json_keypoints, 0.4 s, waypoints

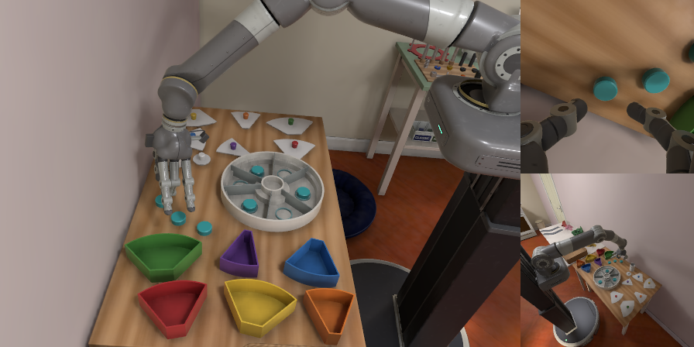R 788 62 76, 16 15 -98, -58 82 3, 49, tips 0 -37 176, 30 121 160, 0 35 178, -30 123 159. Camera 493 829 812, 4 -76 -65, -99 -13 9
{"arm": {"points": [769.1, 44.5, 193.7, 807.5, 34.0, 75.4, 768.0, 90.1, 77.6], "thumb": [0.0, -37.0, 175.7], "index": [30.3, 121.1, 160.2], "middle": [0.0, 34.9, 178.2], "ring": [-30.3, 122.9, 158.6]}}

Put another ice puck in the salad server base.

{"arm": {"points": [773.4, 47.2, 193.7, 814.7, 38.5, 76.2, 772.6, 93.1, 77.6], "thumb": [0.0, -36.8, 175.7], "index": [30.3, 125.5, 156.7], "middle": [0.0, 35.4, 178.1], "ring": [-30.3, 125.4, 156.2]}}
